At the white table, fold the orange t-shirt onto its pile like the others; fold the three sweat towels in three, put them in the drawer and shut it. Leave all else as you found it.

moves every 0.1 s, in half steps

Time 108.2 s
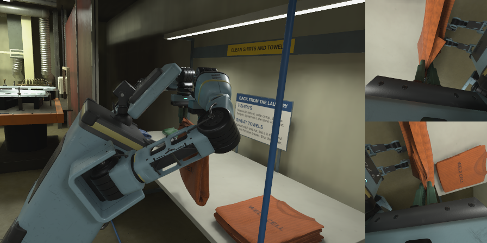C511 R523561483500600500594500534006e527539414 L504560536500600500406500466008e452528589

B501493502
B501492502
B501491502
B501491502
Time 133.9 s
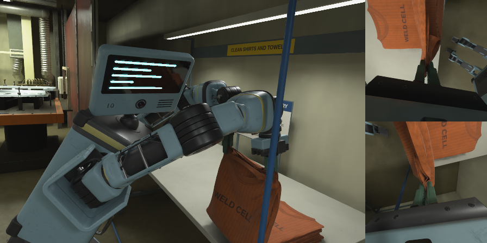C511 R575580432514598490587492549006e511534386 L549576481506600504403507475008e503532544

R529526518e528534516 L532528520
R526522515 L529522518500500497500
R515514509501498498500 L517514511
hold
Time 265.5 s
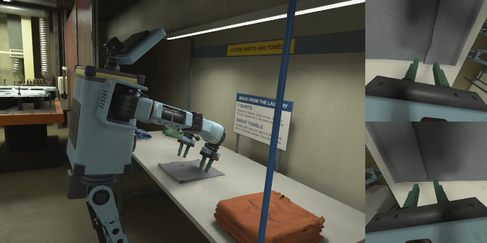C511 R539640589468593481581537546036e517560540 L507639643474592472420463453036e446573651

R529476517514500476500 L529476517521502480500
R531480518514500476500 L532480517521502480500
R532482521514500476503 L534482518519502479503
R532484521516500477500 L534486518519502479500
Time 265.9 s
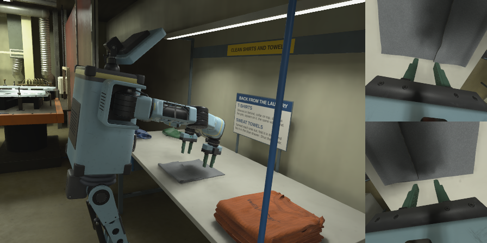C511 R545636592483598490585520549039e522553534 L513635647486598486415480451039e444572655

R529488522515500479500 L531490514517500482500
R527490518511500481500 L528492512516500484500
R520496514508500486500 L523494509514500488500
R509498508504500493500 L512496507
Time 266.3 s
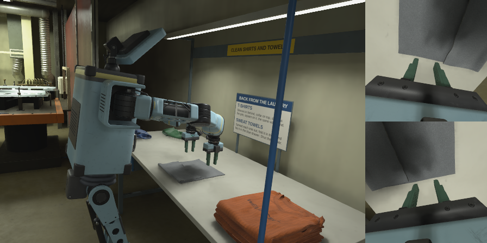C511 R551633596499600500587501550039e523549531 L520632650499600500414499450039e443571656

hold
hold
hold
R502498501 L500498500
R502496501e508490498 L500496500e498508508
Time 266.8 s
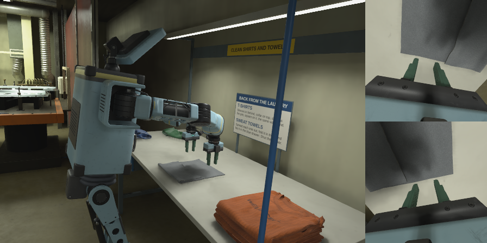C511 R552633597500600500587500550039e523549531 L521632650500600500414500450039e443571656

R500496500501500498500e517490494 Le500514516
R501498498e526496488 L500500500500500500500e500520523
Re529498487 Le502522529
Re533502487 L500494500e502528532
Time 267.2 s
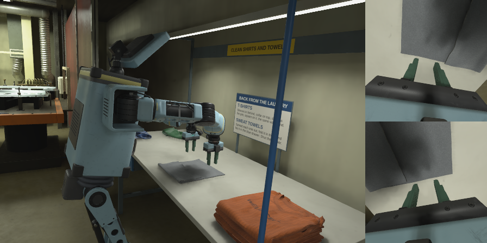C511 R552633597500600500587499550039e528548530 L521632650500600500414500450039e444574660

Re534508485 Le503536534
Re534510485 Le507536532
Re531514486 Le509538528
R500494500e527516486 Le508538526
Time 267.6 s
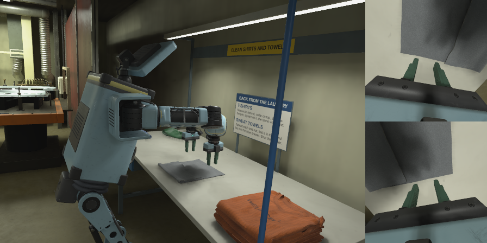C511 R552633597501600500587499550039e535551526 L521632650500600500414500450039e445583667

R500496500e523518488 L500498500e510538522
Re519520491 Le509536519
R500500500e517522491 L500500500e511536516
R500500500e514522492 Le512534514
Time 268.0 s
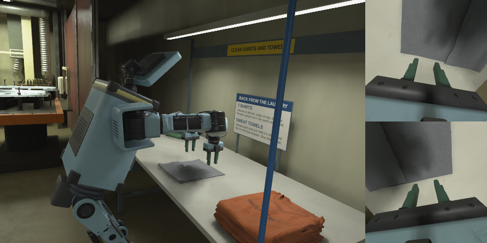C511 R552633597501600501587499550039e540555524 L521632650500600500413500450039e447591671

Re513522494 Le512532512
R500500500e509520496 L500500500e511528509
Re506518497 L500502500e508522507
R500502500e505514499 Le507516504
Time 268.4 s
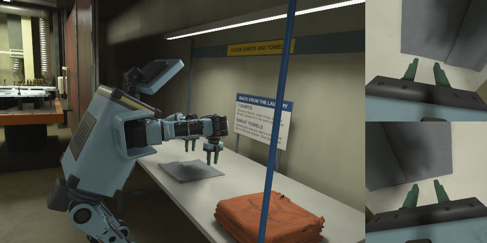C511 R552633597501600501587499550039e542560522 L521632650500600500413500450039e449597674

R500504500499500502500e503510499 L501504498
Re502508501
L500502500
hold
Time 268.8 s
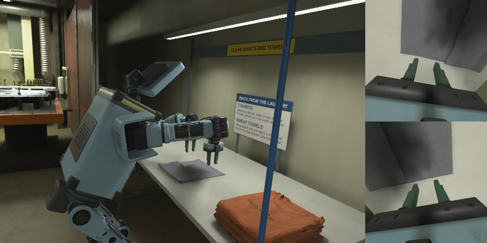C511 R552633597500600500587500550039e542561522 L521632650500600500413500450039e450599674

hold
hold
R512508507 L509510508e503488502
R525514513 L521516515e508478502
R532522517 L529522522e512484495
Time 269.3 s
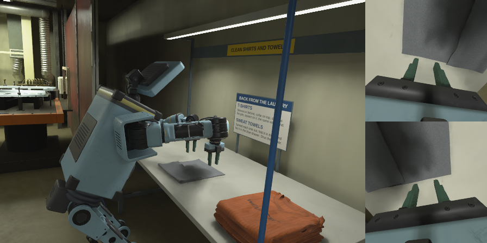C511 R554634598500600500587500550039e542562524 L523634652500600500413500450039e450596674

R535526519 L532526524
R537530520 L532528524
R537532520 L532532524
R534534518 L533534519
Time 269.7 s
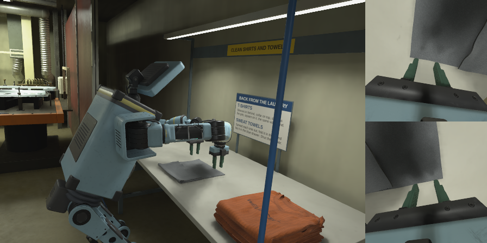C511 R562640602499600500587500550039e541567531 L530640657500600500413500450039e454596671

R531536518 L533536519
R529538517 L529536517
R526538515 L523536516
R517536510 L515536509
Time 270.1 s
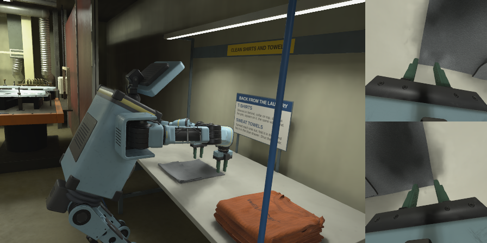C511 R568648605499600500587500550039e538574538 L536647661500600500413500450039e458596666

R507532504 L507534504
R500520500 L502520501
hold
hold
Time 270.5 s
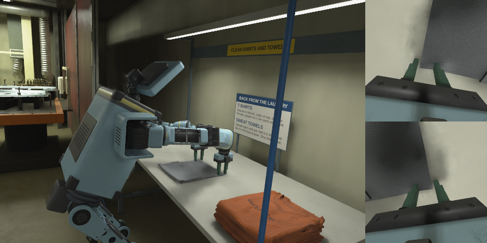C511 R569652606500600500587500550039e537576539 L537651661500600500413500450039e459597665

hold
R498508499498502499496 L498508499500500500496
R497508498498502499491 L497508498500500500491
R495510497 L495508497
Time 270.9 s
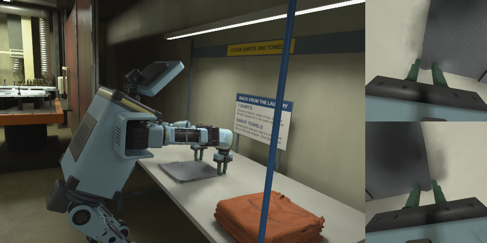C511 R569652606500600500587500549030e537576540 L536651661500600500413500450030e459597665

R498510496501500498495 L497508498500500500495
R496508495 L495508497
R496510495500500500495 L494508499500500500495
R496510495 L494508499
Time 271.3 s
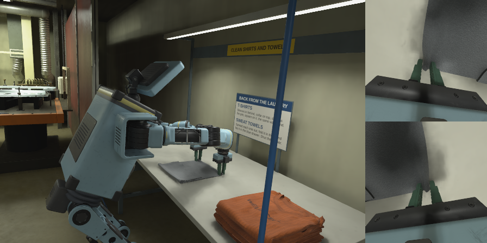C511 R568652605500600500587500549020e538576538 L536651660500600500413500450020e458598666

R496510495500500500495 L494508499500500500495
R495508497 L495508497
R495510497498500499495 L495508497501500503495
R496510495 L495508497
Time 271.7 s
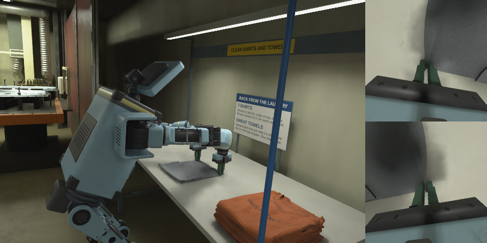C511 R567652605500600500587500549010e538576537 L535651660500600500413500450010e457598666

R496510495500500500497 L495508497500500500497
R494510494 L493508496
R494510494 L494508499
L494508499
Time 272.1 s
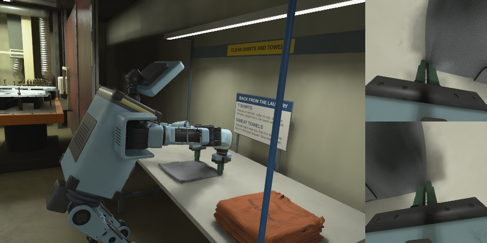C511 R566652604500600501587499549006e539575536 L534651659500600500413500450005e456599667

R496508495 L494508499
R496508495497498501490 L494508499
hold
hold
hold
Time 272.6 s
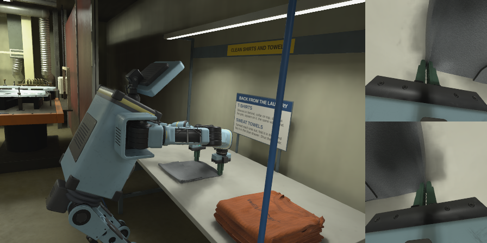C511 R566652604500600500587500550004e539575536 L533651659500600500413500450005e456599667

R495496497499500502500 L494496499498500503500
R491482495497500505500 L492484498497500505500
R490470494496500507500 L491470495497500505500
R490460494496500507500 L490462494499500506500
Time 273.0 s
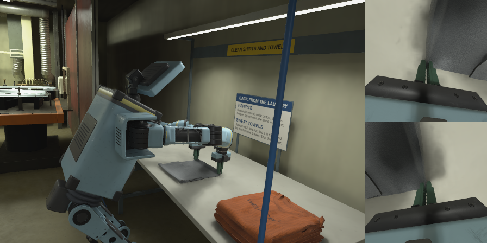C511 R565648603497600499587503550004e539573535 L532648658498600498413497451005e456598668

R491462495497500505500 L491464495499498506500
R494470494497500505500 L493472496497498505500
R496484495 L495484497
R498494499 L498494499499500502500
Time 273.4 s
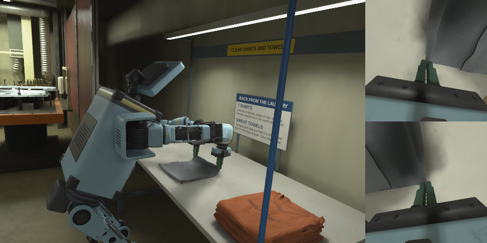C511 R563642602494600497587506549004e540570534 L531642657494600497414494450005e457595668

hold
hold
hold
R491486495 L490486497
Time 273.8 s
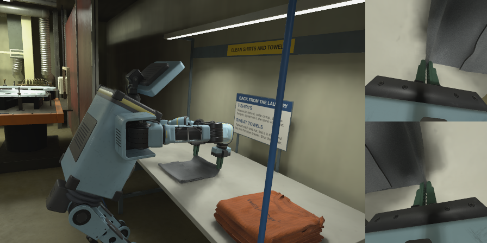C511 R563642602494600497587507549004e540570534 L531641657494600497414493450005e457595668

R483472490501500498500 L483470493502500497500
R476462486503500495500 L477462488503500495500
R472462484503500495500 L473462486502500497500e478488526
R469464482502500497500 L470464484502500497500e477480531
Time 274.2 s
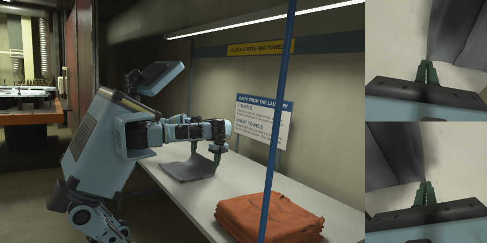C511 R558635600497600499587503550004e541565528 L526634655497600498413496450005e453593673

R467466481502500497500e505466468 L466466482503500495500e473482530
R464470479503500495500 L462470478504500493500e471486529
R459474476505500491500 L459474476502500492500e468482530
R452480471504500489500 L454480472505500491500e467488529
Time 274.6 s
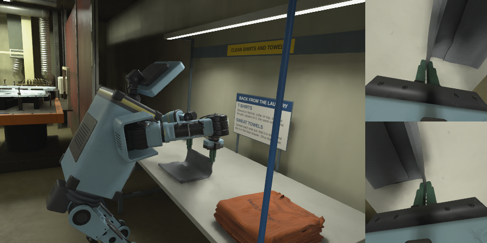C511 R550628595502600501587497549004e542558520 L518628651502600501413503450005e447590680

R450478470506500490500 L450478470506500490500
R447484468506500490500 L445484467506500490500
R447488468506500490500 L445488467506500490500
R445498467506500490500 L445498467506500490500
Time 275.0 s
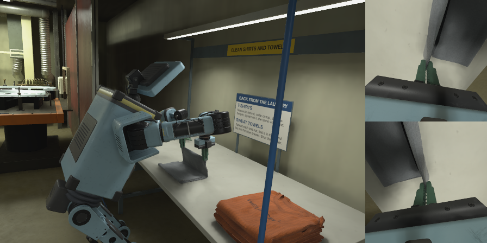C511 R540624590510599505586489549004e543553511 L509624645510599506414511450005e440590684

R445506467507500488500 L445506467504502489500
R447514468507500488500e499490483 L447514468506500490500
R447522468506500490500 L445520467506500490500
R452526471506500490500 L448526469506500490500e476532502
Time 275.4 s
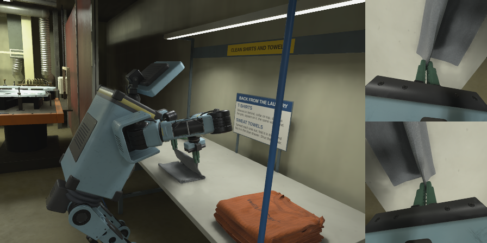C511 R527627582519598511585478548004e542552507 L495626638519597511416522451005e434593687

R454530472506500490500 L454530472506502490500e476566486
R457532475507500488500 L459532476506500490500e476586474
R460536477506500490500 L460534477506500490500e472582472
R466538480504500489500 L464536479505500491500e470568475
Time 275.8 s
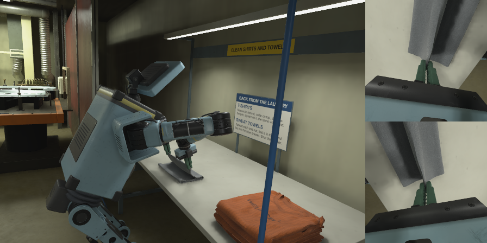C511 R518634577527595515583469547004e543555508 L486633632527595516418531453005e428608683

R469540482504500489500 L469538482505500491500e468554479
R471538485505500491500 L472538484505500491500e468542483
R476538486505500491500 L476536486505500491500e470534487
R479536488505498491500 L479534488505500491500e471528490
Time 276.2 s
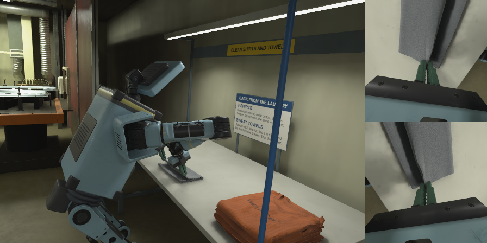C511 R511642573534592518580462546004e544561514 L480641629533592519420538454005e421618679

R485532491505500491500 L485532491504500493500e475522492
R491518495503500495500 L491518495503500495500
hold
hold
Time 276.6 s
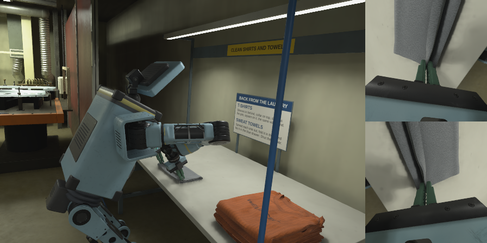C511 R509647572537591521579458545004e544566516 L477646627537591521421542455005e418621678

hold
hold
hold
R502500501 L502500501
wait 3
R500502500 L500502500
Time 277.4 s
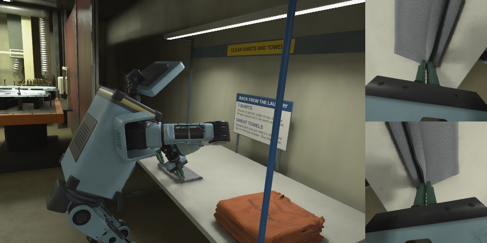C511 R509647572537591521579458545004e544566516 L478646627537591521421542455005e418621678

hold
Re497496501 Le488488500
Re496490500 L498502499e482478499
R500502500e495488501 Le479472499
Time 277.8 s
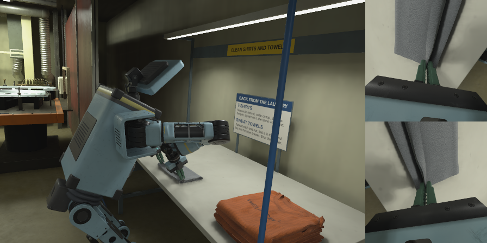C511 R510646572537591521578458545004e543565516 L478646628537590521422543455005e416619678

R498506499e494488503 L498504499499500502500e480472498
Re492484502 L500502500e479466497
Re487480502 Le477460496
Re486478501 Le475456495
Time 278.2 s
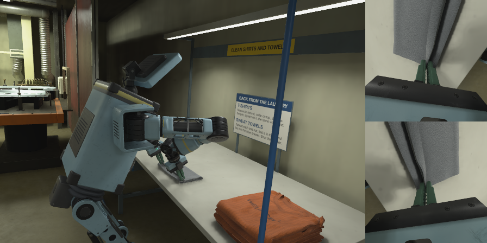C511 R510647572537591521578458545004e541561517 L478646628536591521421542455005e412612677

R498502499e483476501 L498502499e475454492
Re481476500 Le477452491
Re479474499 Le478452489
Re475472499 Le479452488
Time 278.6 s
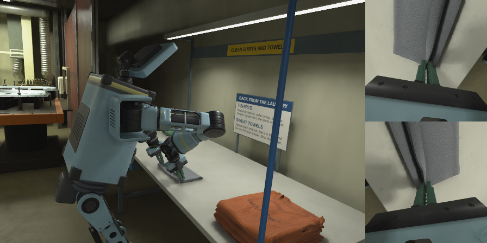C511 R509647572537591521578458545004e537556517 L478646628536591521421542455005e407601675

Re473472498 Le482454487
R499500502e473474498 L499500497e485458486
Re476478497 Le487466487
R500498500e479480497 L500498500e489470491
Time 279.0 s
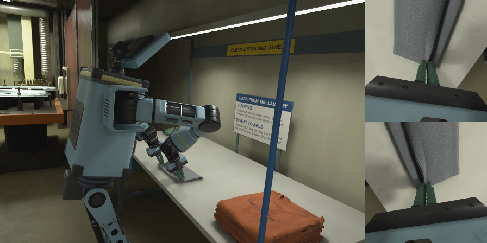C511 R510647572537591521578458545004e531550517 L477646627536591521421542455005e404592672

Re483484497 L500498500e491478492
R500498500 Le494484494
R500496500
hold
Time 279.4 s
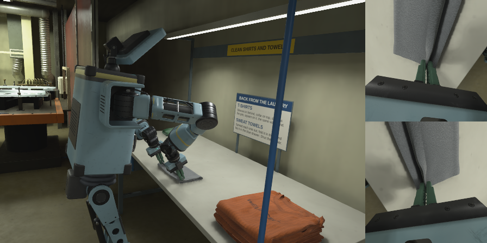C511 R509647572537591521579458545004e528547517 L478646627536591521421542455005e403589671

hold
R503496502
hold
hold
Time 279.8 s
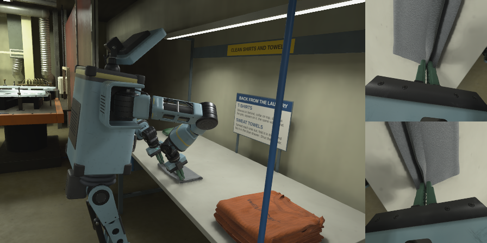C511 R509647572537591521579458545004e529548517 L477646627536591521421542455005e403589671

R498494499498500503510 L497494501495502501508
R495490497496500511520e503496483 L494490499490504506519
R490490497494500515500e505502473 L491490495487502511500
R490496494489500519509e505508473 L491494492484502516509
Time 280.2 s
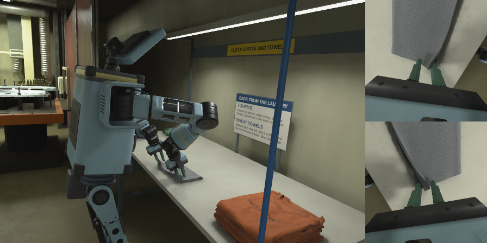C511 R508645571530594518581465546024e529547514 L476645627532593515419535453024e402587672

R487498490488500521500e503510476 L486496492482502519500
R483498490487500522504e503510476 L483496493482502519504
R481496489487500522500e501504487 L481498489483502518500
R478498487488500521500 L478500487483502518500
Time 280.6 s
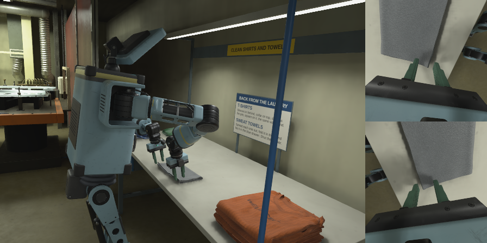C511 R505645569514599508586483549037e530549510 L473644625519598501415517451037e402585674

R476498486490500517500 L475498487486500515500
R478492487493500512500 L477492488490500513500
R483476490496500507500 L483476490
R490458494 L490456494
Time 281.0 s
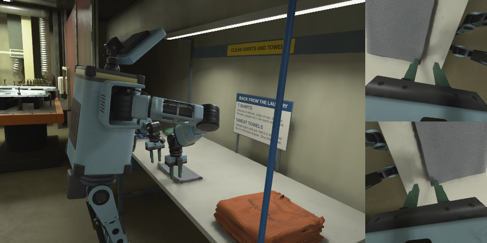C511 R500643567505600503587494549037e530548509 L468642622510599493413506451037e401584675

R502438501 L500438500
R510430503 L509432505
R510454503e501462494 L509454505
R503484502e501482503 L503484502
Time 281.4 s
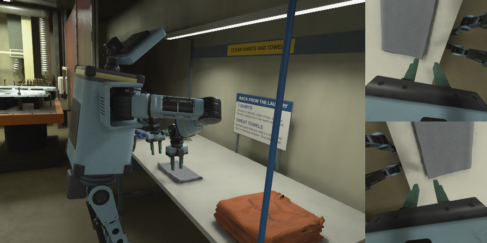C511 R501631567505600503587494549037e531539506 L469630623510599493413506451037e403580677

hold
hold
hold
hold
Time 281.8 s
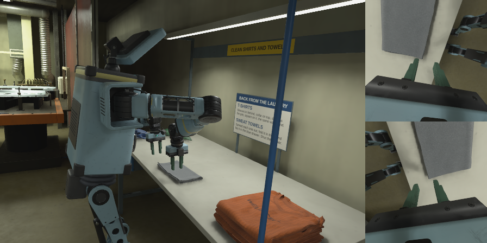C511 R501631567505600503587494549037e531539507 L469630623510599493413506451037e404580677

B500501500
B500504500
B500508500
B499512500
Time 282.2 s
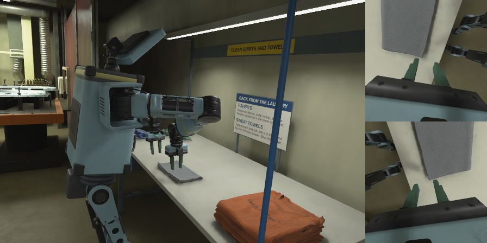C511 R500631568505600503587494549037e530539508 L468630624510599493413506451037e403580678

B499515500
B499519500
B499523500
B499526500
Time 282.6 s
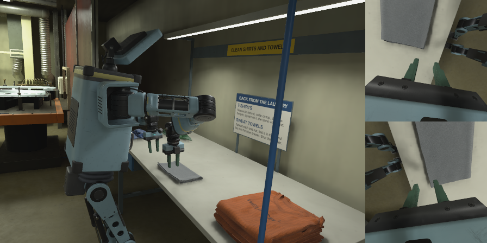C511 R495631576505600503587494549037e526539515 L463630632510599493413506451037e398580685

B498529500
B498531500
B498533500
B498535500
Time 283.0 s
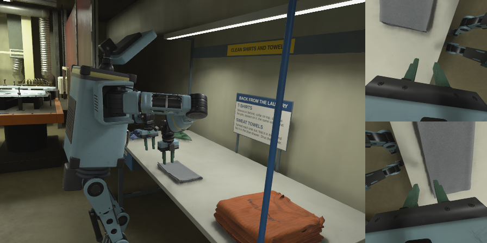C511 R487631588505600503587494549037e518539526 L455630643510599493413506451037e391580696

B498537500
B498538500
B498539500
B498539500
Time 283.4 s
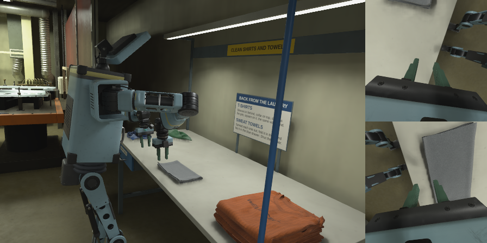C511 R478631602505600503587494549037e510539539 L446630657510599493413506451037e382580709

B498539500
B498538500
B499537500
B499535500
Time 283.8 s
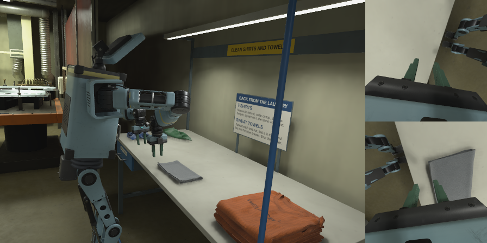C511 R469631615505600503587494549037e501539553 L437630671510599493413506451037e373580723

B498533500
B498532500
B498529500
B499526500
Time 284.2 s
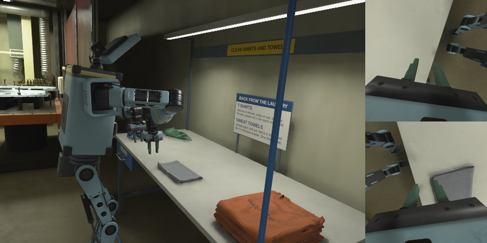C511 R462631626505600503587494549037e493539565 L430630682510599493413506451037e366580735

B499523500
B499519500
B499515500
B499512500
